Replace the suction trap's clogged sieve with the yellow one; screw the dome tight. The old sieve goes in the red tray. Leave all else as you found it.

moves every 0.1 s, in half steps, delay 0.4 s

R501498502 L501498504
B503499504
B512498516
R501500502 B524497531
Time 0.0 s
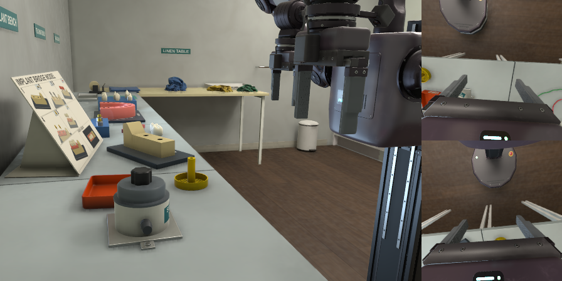C514 R550531483500600500527500404110e549452560 L541526376500600500527500404110e617451383

B534496545
B541495554
B545495560
B546495561
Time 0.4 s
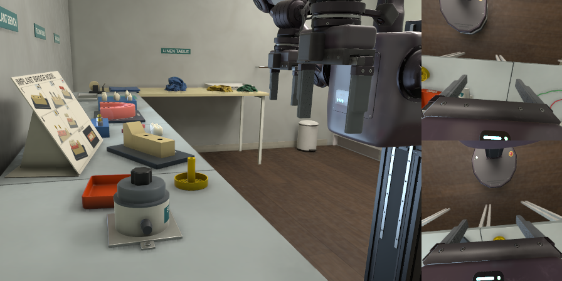C514 R549530482500600500529500404110e546452558 L542525374500600500528500404110e617451383

B543495557
R506498504 B537495550
B529496539
L506496504 B518498525
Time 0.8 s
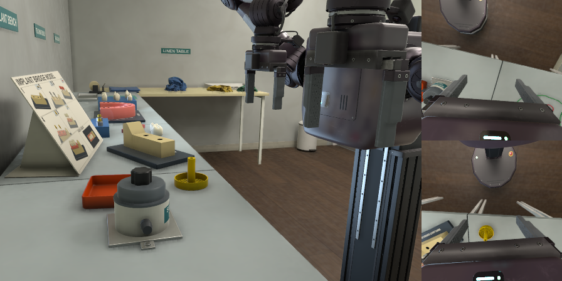C514 R531531463500600500545500411110e519452541 L544526357500600500545500411110e617451380

B507499510
hold
hold
hold
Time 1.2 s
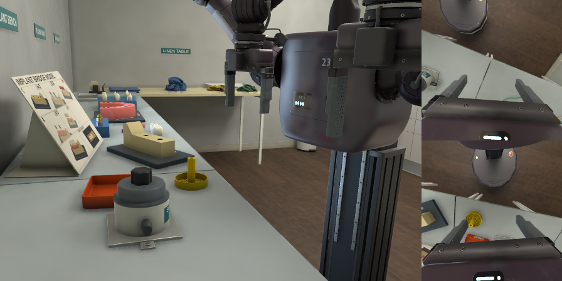C514 R520531448500600500558500418110e496452521 L548526344500600500557500418110e618451377

hold
hold
hold
hold
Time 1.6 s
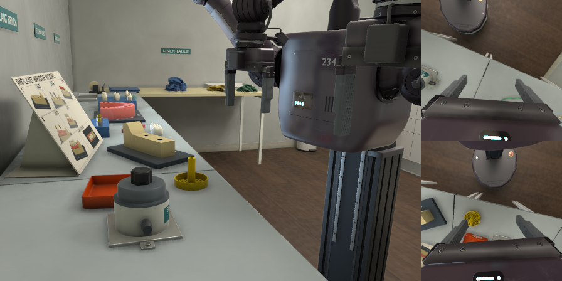C514 R521530448500600500558500419110e494452519 L550525344500600500558500419110e619451377

hold
R492502497500504500460 L501498504
R481506484500510500460e507494489
R465514469498520501460e512490481
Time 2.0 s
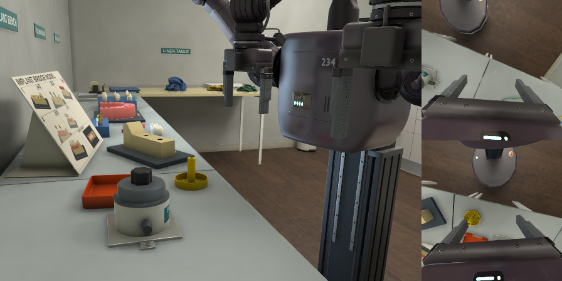C514 R520531447500600500558500419110e494452519 L549526343500600500558500419110e618451376

R451518455498528501460e502496465
R442520447500534500460e492506452
R436522445500536500472
R436522443498536501500
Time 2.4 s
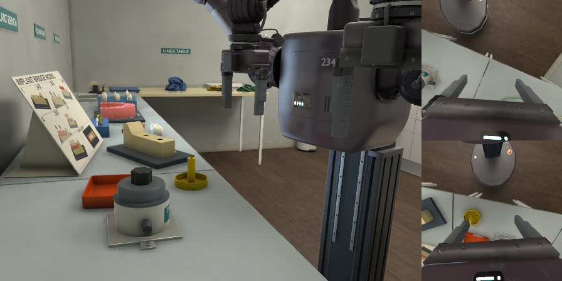C514 R517532444500600500554500416095e494451517 L549526343500600500558500419110e618451376

R436522443498536501500
R436522443498536501500
R438522442498536501500
R437522441500536500500
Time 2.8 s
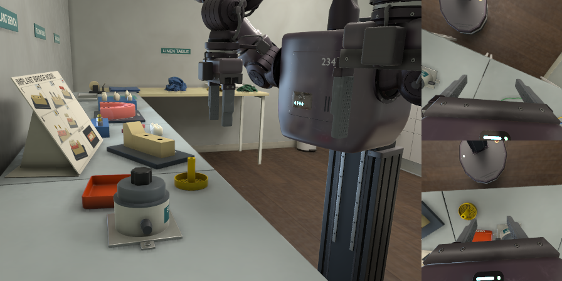C514 R504537432500600500530500405060e494452508 L549526343500600500558500419110e618451376

R435522441500536500500
R441520445498534501500
R448516453499532503500
R462512467499524503500
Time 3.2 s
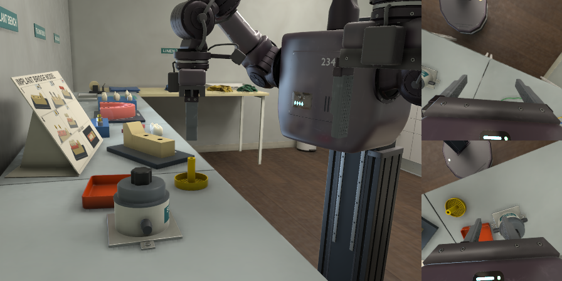C514 R490542418500600500503500400046e492456495 L549526343500600500558500419110e618451376

R478508481498514501500
R491502493
hold
R501498502
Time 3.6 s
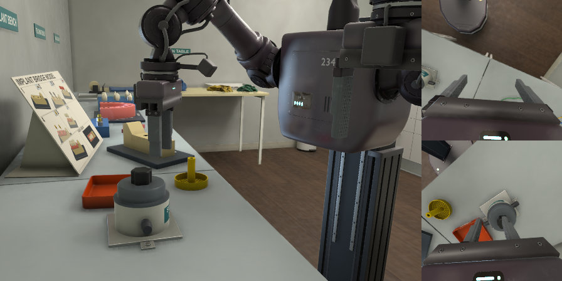C514 R477546406500600500478500403046e494463481 L549526343500600500558500419110e618451376

hold
R499498503500502500500
R496500501500508500500
R490500497500516500500
R485498493500522500500
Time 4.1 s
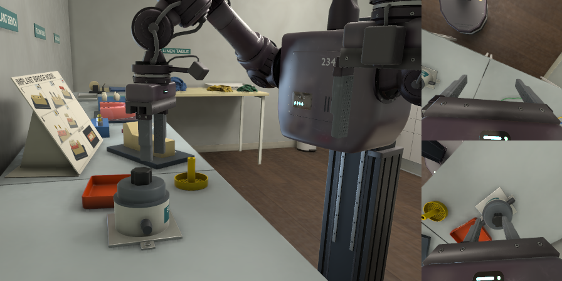C514 R475547404500600500474500404046e494465478 L549525343500600500558500419110e618451376

R483498494500524500500
R485500495500522500500
R488500496500524500500
R494498500500548500500e507506489
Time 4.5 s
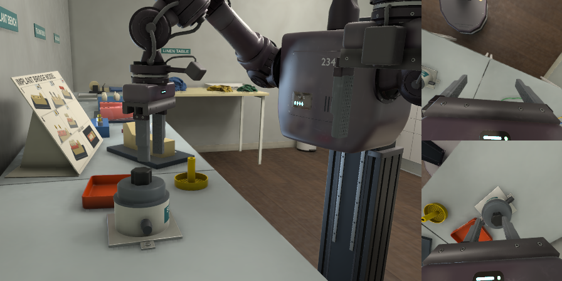C514 R474547403500600500468500405046e495466477 L549526343500600500558500419110e618451376

R499498503498576501500
R501498504498594501500e500504494
R501500504500604500500e503504492
R503500503500608500500e503504492
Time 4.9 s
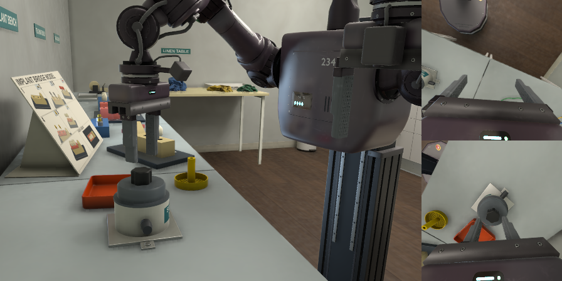C514 R471547401500600500451500413046e495468473 L549526343500600500558500419110e618451376

R501500504500610500500e502504495
R500498504500610500500e502504495
R501498504500610500500e502504495
R501500504500608500500e500506494
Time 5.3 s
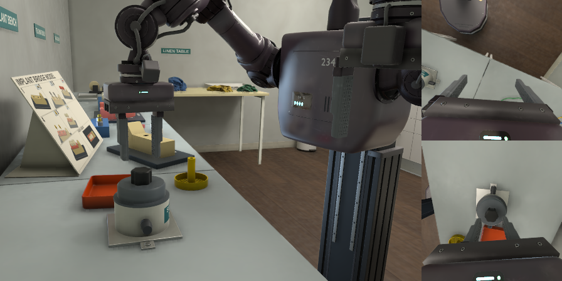C514 R470547401500600500407500463046e495468473 L549525343500600500558500419110e618451376

R501500504500608500500e502504493
R501498504500610500500e502504495
R501498504500610500500e502506495
R501498504500610500500e502504495
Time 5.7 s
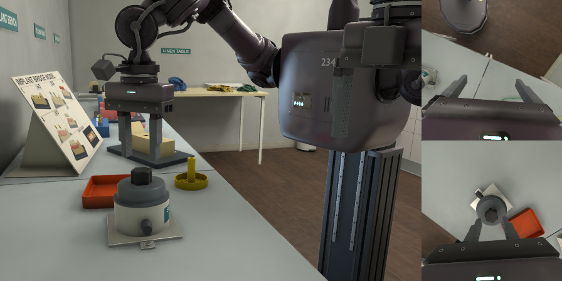C514 R470547401500600500410500544046e495468473 L549526343500600500558500419110e618451376

R501500504500610500500e504502494
R501500504500610500500e504502494
R501498504500608500500e504504494
R501498504500608500500e502506493
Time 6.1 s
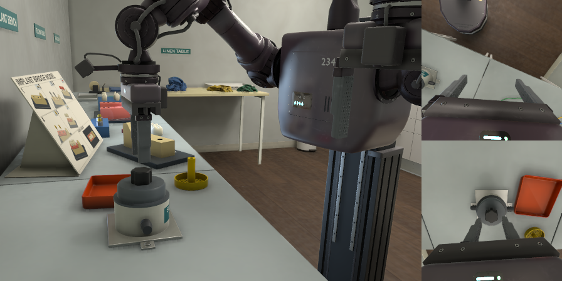C514 R470547401500600500472500596046e495469473 L549526343500600500558500419110e618451376

R501498504500610500500e502506493
R500500504500610500500e500506494
R500500504500608500500e502504493
R501500504500600500500e504502494
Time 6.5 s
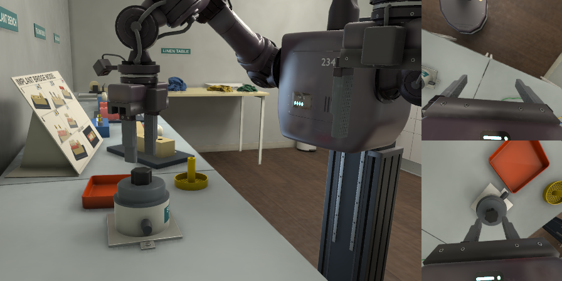C514 R471547401500600500552500585046e495468473 L549526343500600500558500419110e618451377

R503498503500586500500
R501498504500552500500
hold
hold
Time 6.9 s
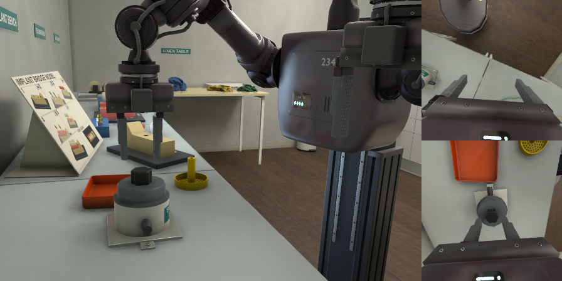C514 R470547401500600500598500519046e495468473 L549525343500600500558500419110e618451376

hold
hold
hold
R502498506
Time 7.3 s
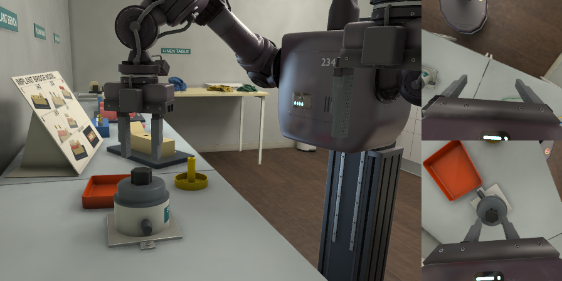C514 R470547401500600500598500478046e495470473 L549526343500600500558500419110e618451376

R503498507
hold
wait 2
R501508502
R503520501
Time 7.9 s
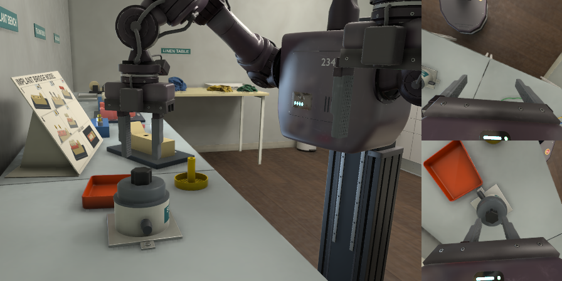C514 R471547401500600500598500478046e494469474 L549526343500600500558500419110e618451376

R503532501e493514494
R501540502e493516494
R501536502
R501524504
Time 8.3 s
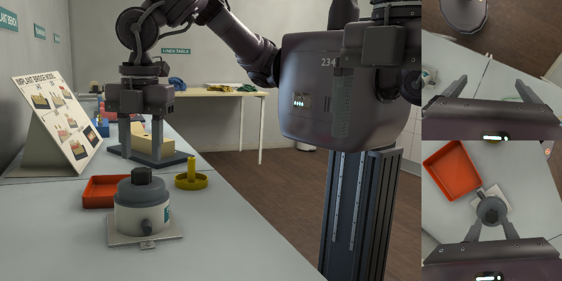C514 R471548401500600500598500478046e494470474 L549526343500600500558500419110e618451376

R501510504
hold
hold
R501498504500502500460
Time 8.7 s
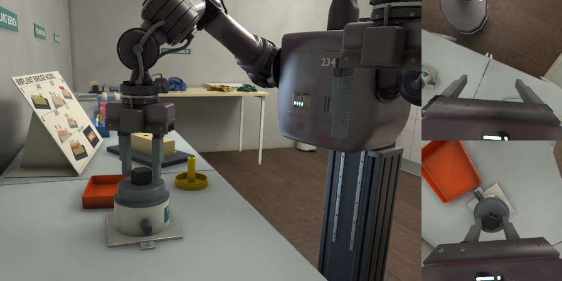C514 R471556400500600500598500478046e492472473 L549526343500600500558500419110e618451376

R501498504500502500460
R501500504498500501460
hold
R503498503499500498465
hold
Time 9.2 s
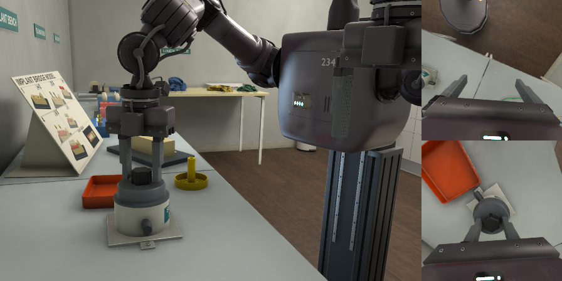C514 R471557401500600500597500478046e492473473 L549526343500600500558500419110e618451376

R503498503500484500500
R503498503500456500500
R503498503500426500500
R503498503500404500500
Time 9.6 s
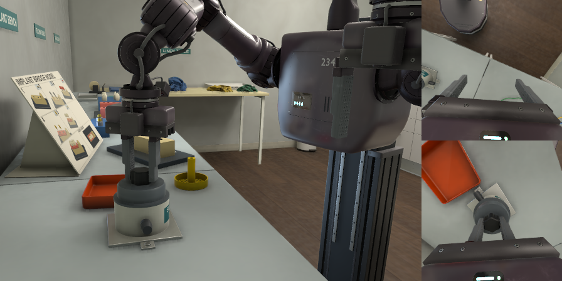C514 R471557401500600500597500478034e491473474 L549526343500600500558500419110e618451376

R503498503500392500500
R503498503500390500500e512494491
R503498503500390500500e503504492
R503498503500390500500e503504492
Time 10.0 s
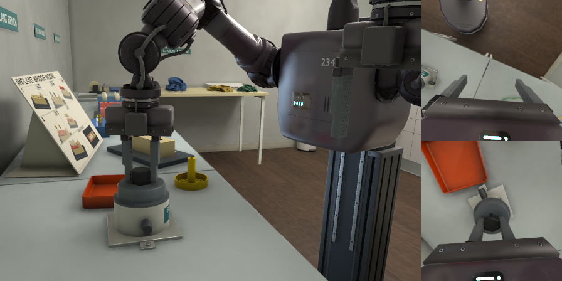C514 R471557401500600500600500508034e493471474 L549526343500600500558500419110e618451376

R503498503500390500500e503504490
R503498503500390500500e503504492
R504498505500390500500e503504492
R504498505500392500500e502506493
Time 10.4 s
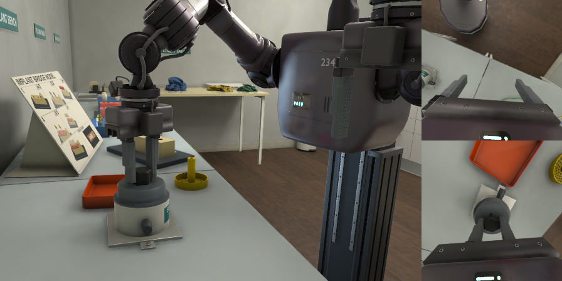C514 R470557401500600499562500579034e494469474 L549526343500600500558500419110e618451376

R504498505500390500500e502506493
R504498505500390500500e502504493
R504498505500390500500e502504493
R504498505498390501500e502502495
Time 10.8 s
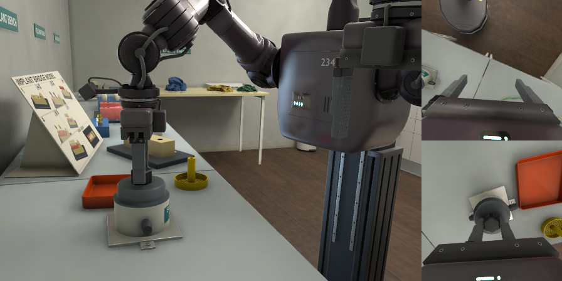C514 R470557400500600500483500599034e495469474 L549526343500600500558500419110e618451377

R504498505498390501500e502504495
R504498505498392501500e499506496
R502498506498392501500e500502496
R502498506498390501500e500502496
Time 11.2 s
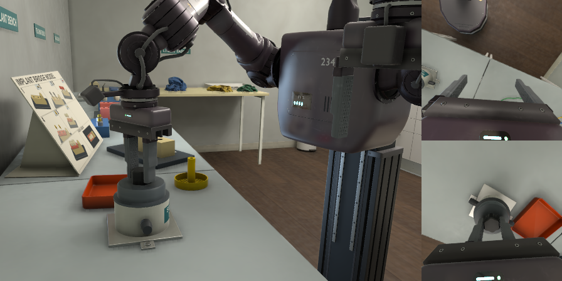C514 R470557400500600500416500554034e495469473 L549526343500600500558500419110e619451376

R502498506498390501500e499504496
R502498506498390501500e499504496
R502498506498400501500
R502498506498416501500
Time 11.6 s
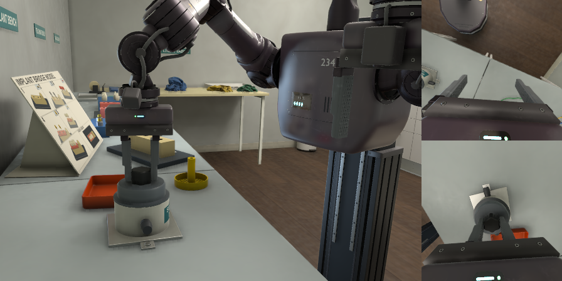C514 R471557400500600500403500474034e495468473 L549526343500600500558500419110e619451377

R502498506498442501512
R501498504498474501500
hold
hold
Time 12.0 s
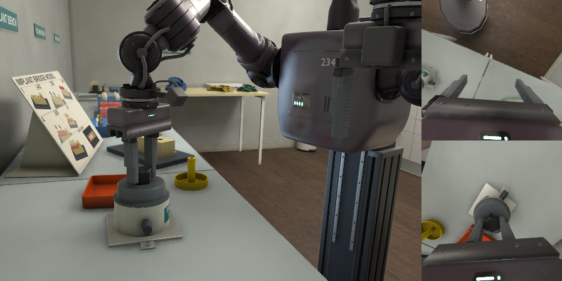C514 R471557400500600500452500412034e496467473 L549526343500600500558500419110e618451377

hold
hold
hold
hold
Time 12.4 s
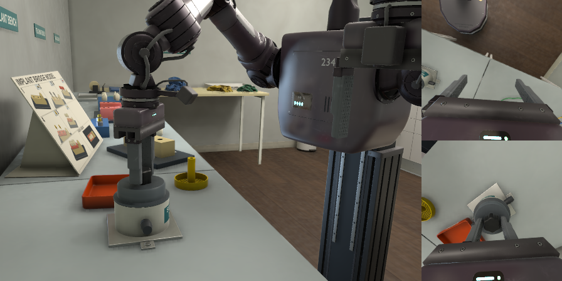C514 R471557401500600500477500403046e498466473 L549526343500600500558500419110e618451377

hold
R501498504500536500500
R501500504500574500500
R500500504499594498500
